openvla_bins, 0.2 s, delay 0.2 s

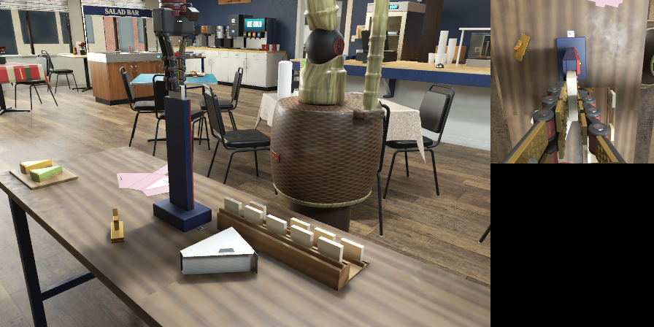R -178 -207 983, -1 95 33, 70 -23 68, 11. Base. Camera 511, 1 -95 -32

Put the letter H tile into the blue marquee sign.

128 129 128 128 128 128 1 128 128 128
